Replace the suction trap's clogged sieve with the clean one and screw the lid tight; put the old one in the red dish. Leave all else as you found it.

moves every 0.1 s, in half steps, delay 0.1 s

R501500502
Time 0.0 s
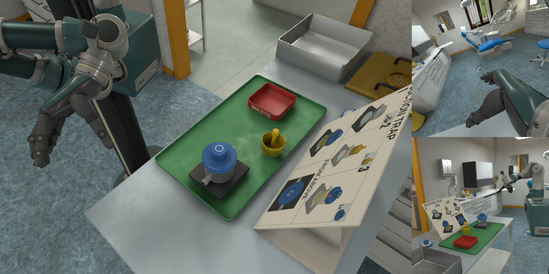C550 R442592321524560424405499469096t515488623i521606624m504606625r487607622l472604602e376554358

Rm500498500
Ri498500500m500481499r500489501l500498501
Ri496500500m500456485r500458494l502476507
R500498504i495500500m502444462r502436467l506446496
Ri496500500m502457456r503447447l507438468
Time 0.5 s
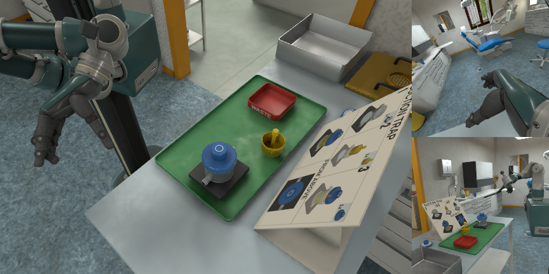C550 R442592321524560424405499469087t515488623i518605624m504574619r487580621l473591608e376554358

Rm502480467r502475452l504460454
Rl502486464
Rm500498493
Ri500497501m500500495r500500498l501501493
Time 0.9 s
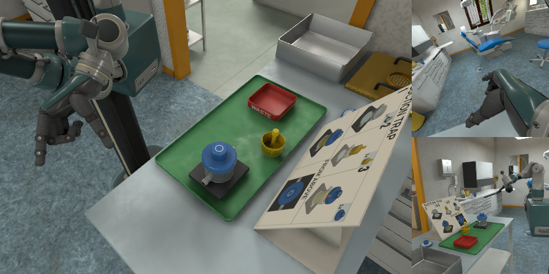C550 R442592321524560424405499469072t515488623i515605624m506543578r490540568l478538565e376554358

R501496502t500506501i500489501
R501492502t500511501i500484501
R499492503t500512501i500486500
Rt500513500i500488500
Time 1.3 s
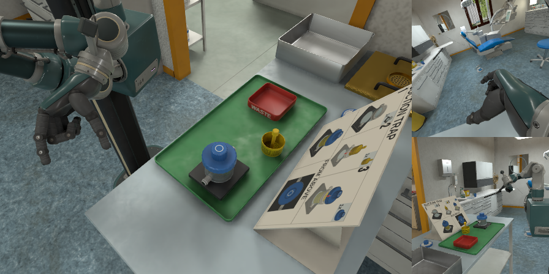C550 R442591321524560424405499470057t515496624i515592625m506543574r490540567l479539559e376554358

R502498504t500513500i500493500
Rt500506500i500493500r500500499
Ri500499500
Rt500503500i500499500
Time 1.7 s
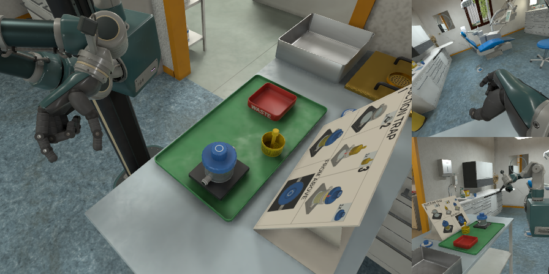C550 R442591321524560424405499470040t515508624i516582625m506543574r490540566l479539559e376554358

R499500503t500514499i500487499m500500499r500500499l500500499
R497502499502500499500t500502500i499500500m500500501r500501500l500500501
R494504496504500498500t500505500i500496500m501500500l500499500
R490506494507502497500t500496500i500507500m500500501r500500501l500500501
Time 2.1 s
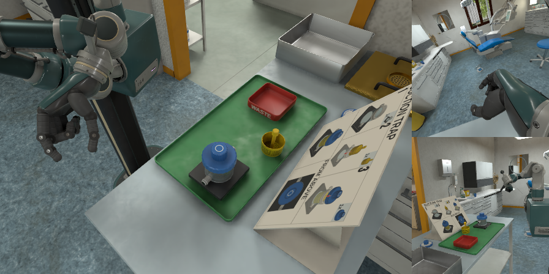C550 R441591321524561424405499469031t515514624i515577625m506543574r490540566l478539559e376554358

R486510494511502495500i500504500
R484516490514502493500
R482520486518500491500
R484524486522500490500
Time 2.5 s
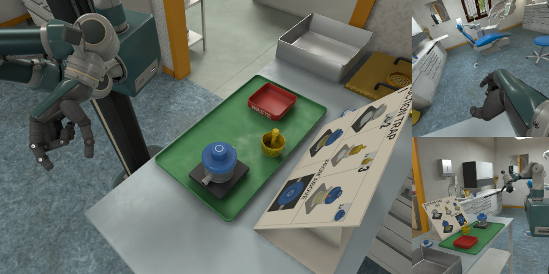C550 R438594319526566429405506471036t515512624i515582625m506543574r490540566l478539560e372559356

R484530486525498488500
R488534484527496487500
R492538484530492488500
R500544487531490487500
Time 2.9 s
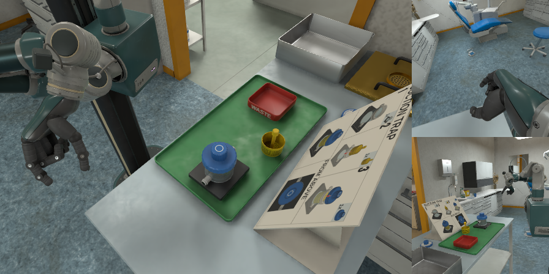C550 R436601316534575443406520471036t515512624i515582625m506543574r490540566l478539560e365570351

R508546489531486485500e483578464
R519548493532482484500e492586457
R531548496533476486500e502586454
R542546500533472486500e515584453
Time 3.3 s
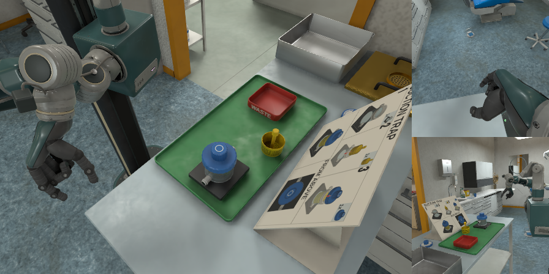C550 R438611314548582467413537467036t515512624i515582625m506543574r490540566l478539560e361585344

R554540505531468485500e524580453
R566536512529464486500e535574452
R576528519527460487500e548564452
R583520524523456489500e557556452
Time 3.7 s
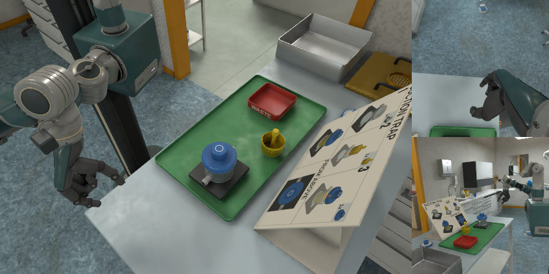C550 R451620317560580499427554457036t515512624i515582625m506543574r490540566l478539560e367602333

R589512532520454490500e565542455
R593506541516452492500
R594502548512452497500
R596498556507454501500
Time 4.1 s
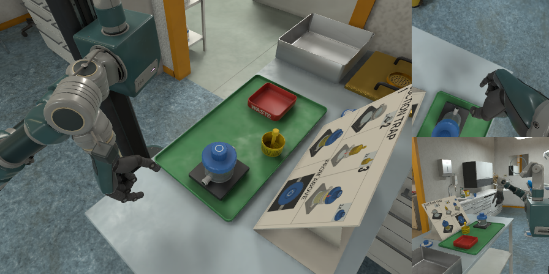C550 R470622325560574530448565444036t515512624i515582625m506543574r490540566l478539560e382612323

R594498561503456505500
R589500564498460510500
R578496564492466515500e583440493
R568492563488470517500e564402504
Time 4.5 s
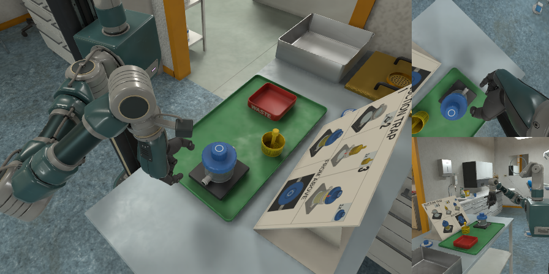C550 R489622338543577547463563431036t515512624i515582625m506543574r490540566l478539560e407614316

R558490556484472517500e562402512
R550488549479476517500e567416519
R543488543476480519500e567424523
R534484534475486517500e557424530
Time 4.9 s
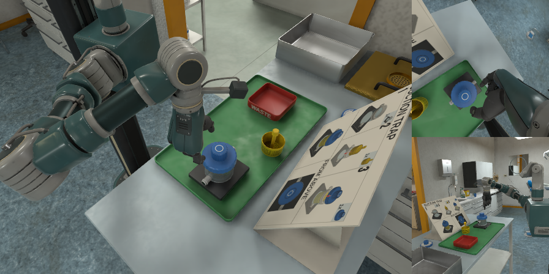C550 R500621348523587543470548418036t515512624i515582625m506543574r490540566l478539560e422595318

R527482527472488516500e546424535
R520478519471492514500e536426538
R515478513472496511500e528430540
R510476506474498510500e522436541
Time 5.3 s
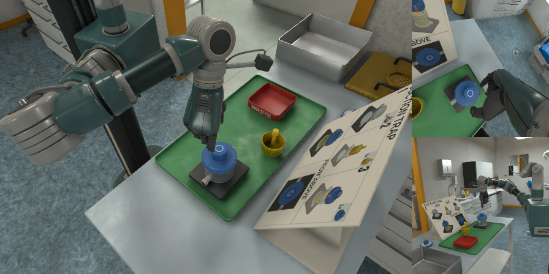C550 R505617352510596526472528408036t515512624i515582625m506543574r490540566l478539560e433578325

R506476504476500510500e516442541
R504476500478500509500e512450539
R504478498481502507500e508458534
R501480497485502505500e505464529
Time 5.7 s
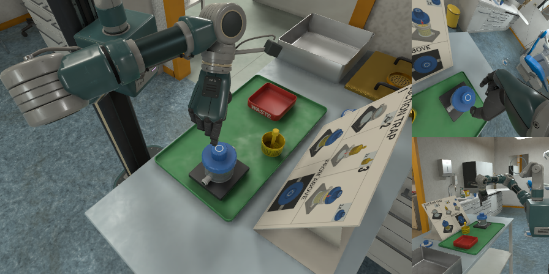C550 R506613351503600509472510405036t515512624i515582625m506543574r490540566l478539560e437566334

R499484498487502504500e502472523
R498486501490502503500e502480517
R498490501494502501500e501490511
hold
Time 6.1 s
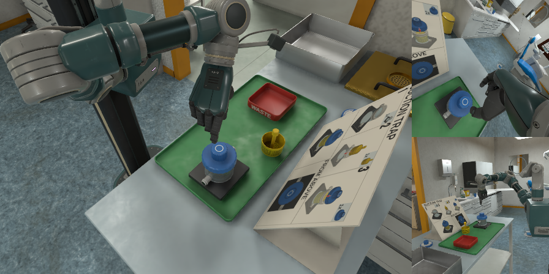C550 R506609350500600501470501405036t515512624i515582625m506543574r490540566l478539560e438559339

hold
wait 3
R498498505
hold
R498498505
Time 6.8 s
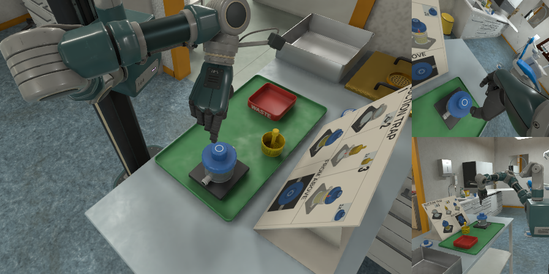C550 R506609350500600501469501405036t515512624i515582625m506543574r490540566l478539560e438559340

hold
hold
R499500503498502501500
R500506504498508501500e503490512
R500514504500516500500e507482519
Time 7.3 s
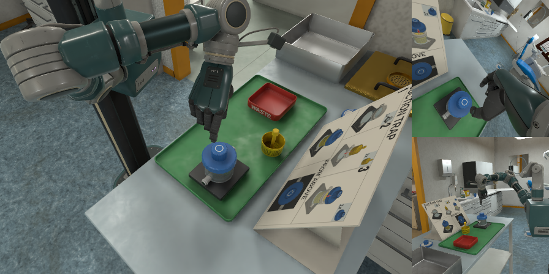C550 R506609350500600500468500405036t515512624i515582625m506543574r490540566l478539560e438558340

R500522504500524500500e512488516
R499528503500530500500
R499530503500534500500
R500530504500534500500
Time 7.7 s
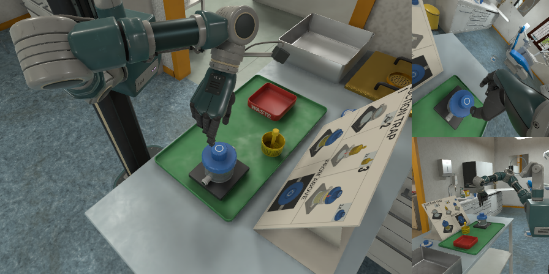C550 R506614350500600500452500413036t515512624i515582625m506543574r490540566l478539560e441556343

R500532504500536500500
R500532504500536500500
R500530504500536500500
R500530504500534500500
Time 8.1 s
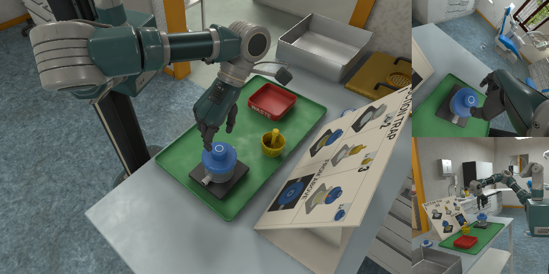C550 R506621350500600500431500428036t515512624i515582625m506543574r490540566l478539560e446558344

R500532504500534500500e521508503
R500532504500534500500
R497528504500532500500
R497526504500530500500t500502500i500497500
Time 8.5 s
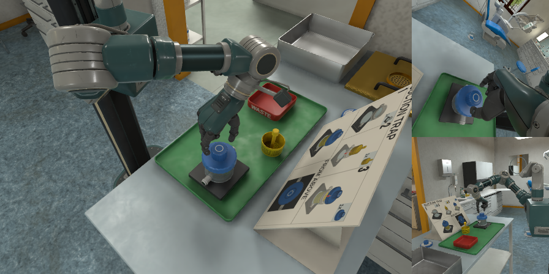C550 R506628351500600500415500447036t515512624i515582625m506543574r490540566l478539560e451560344

R499522503500526500500t500506500i500495500m500500499r500500499l501500499
R502518504500520500500t500503500i500498500m501500500l501500500
R500514504500516500500t500507500i500494500
R499510503500512500500t500511500i500490500
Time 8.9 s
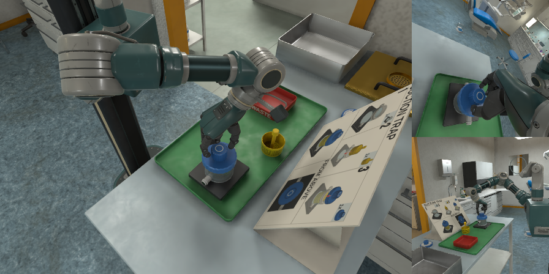C550 R506633351500600499407500463031t515516624i515579625m506543574r490540566l479539559e454562344

R499504503500508500500i500488500
Rt500503500i500495500m499500500
R497500504t501509498i502490498m499500498r500500499l500500499
Rt502521494i503479493m500500497r500500497l500500497
Rt503529491i504472490m500500497
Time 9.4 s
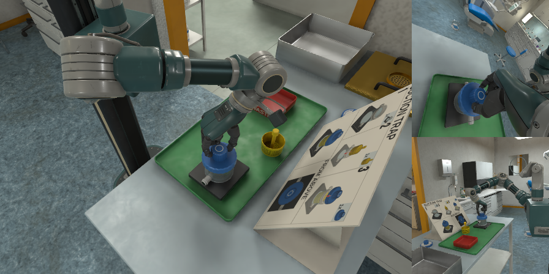C550 R506634351500600499405500468022t515521624i515572626m506543574r490540566l479539560e454563343

Rm500500497r500500497
Rt503531490i504471490m500500497r500500497l501501498
Rm500500497l501501498
R499498503500492500500m500500497r500500497l501501498
R498498501500454500500m500500497r500500497l500500498
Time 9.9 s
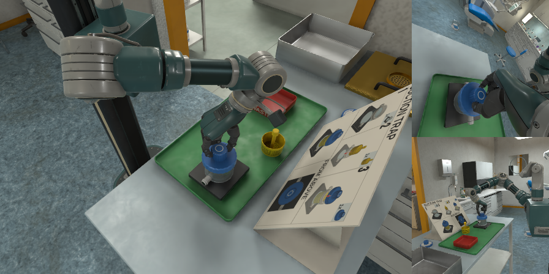C550 R506634351500600499405500467019t515523624i516570625m506544569r490540561l479540555e454563343

R498498501499412498500e475490494
R498498501497390499500m500500497r500501497l500500498
R500498500497384499500t496530490m500500497l500501498
R502498499497384499500e435502467
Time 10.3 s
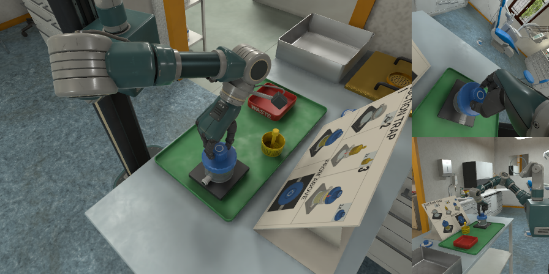C550 R506634351500600500434500425019t521523624i515570625m506544566r490540558l479540553e450562342

R500498500497384499500
R498498501497384499500m500501499r500501499l500501499
R497498499500384500500e401544443
R497498499500384500500e398574436
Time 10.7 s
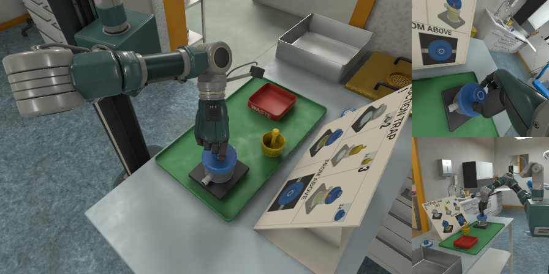C550 R506634352500600500511500401019t516523624i516570625m506544563r490541557l478541552e435565334

R499498498497386499500t501531490r499502499
R498498496499390498500
R498498496499394498500t500529491i502473491
R498498496499398498500t498522494i501479494
